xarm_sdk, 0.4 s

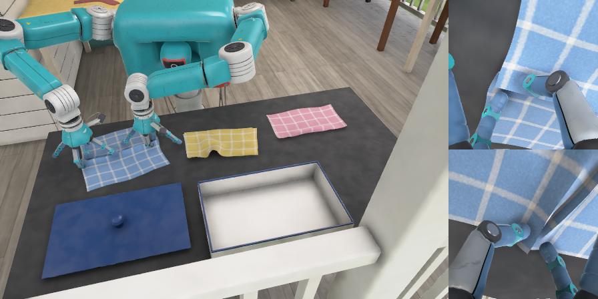R 489 -252 11, 2 1 -100, 100 4 2, 21, tips 0 -1 120, 96 0 109, 0 33 122, -96 0 108. L 426 -57 12, -1 0 -100, 100 3 -1, 19, tips 0 1 119, 92 0 112, 0 -32 122, -92 0 112. Base. Camera 1199 228 719, -73 -5 -69, -4 100 -3
right.set_servo_cartesian([488.9, -252.2, 11.4, 178.6, -0.4, 92.3])
right.set_gripper_position(140)
right.move_thumb(0.0, -0.7, 119.6)
right.move_index(96.1, 0.0, 108.6)
right.move_middle(0.0, 33.4, 122.1)
right.move_ring(-96.2, 0.0, 108.4)
left.set_servo_cartesian([425.7, -57.4, 11.7, -179.3, 0.2, 91.8])
left.set_gripper_position(130)
left.move_thumb(0.0, 0.9, 119.5)
left.move_index(91.7, 0.0, 112.5)
left.move_middle(0.0, -31.7, 122.0)
left.move_ring(-92.4, 0.0, 111.9)
base.move(0.0, 0.0, 0.0)

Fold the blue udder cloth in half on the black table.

right.set_servo_cartesian([489.3, -254.2, 10.9, 178.9, -0.3, 92.2])
right.set_gripper_position(135)
right.move_thumb(0.0, -2.7, 123.6)
right.move_index(96.3, 0.0, 108.9)
right.move_middle(0.0, 30.4, 123.1)
right.move_ring(-96.2, 0.0, 108.3)
left.set_servo_cartesian([426.6, -57.4, 11.2, -179.4, 0.1, 91.8])
left.set_gripper_position(127)
left.move_thumb(0.0, 2.9, 123.5)
left.move_index(96.0, 0.0, 108.2)
left.move_middle(0.0, -28.8, 123.0)
left.move_ring(-96.1, 0.0, 108.1)
